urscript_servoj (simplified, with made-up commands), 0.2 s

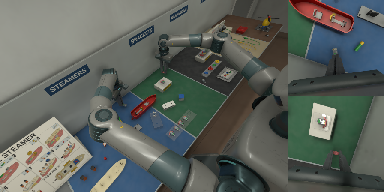R joints 93 35 -93 70 -87 89 -61, 738 -291 35, 0 1 -100, 99 11 0, 23. L joints 100 18 -110 64 -73 79 -108, 754 139 34, 0 -1 -100, -49 87 0, 5. Torso joints 569. Base. Camera 173 387 786, 51 -40 -76, -70 -70 -11
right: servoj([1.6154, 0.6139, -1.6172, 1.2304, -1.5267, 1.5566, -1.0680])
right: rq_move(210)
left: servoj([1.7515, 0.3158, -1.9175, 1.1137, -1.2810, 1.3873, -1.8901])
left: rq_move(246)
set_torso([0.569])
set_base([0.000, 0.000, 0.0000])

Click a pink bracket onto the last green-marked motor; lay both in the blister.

right: servoj([1.6687, 0.6682, -1.5390, 1.3173, -1.4063, 1.5859, -1.0064])
right: rq_move(255)
left: servoj([1.8145, 0.3854, -1.8688, 1.2191, -1.2009, 1.3772, -1.7035])
left: rq_move(254)
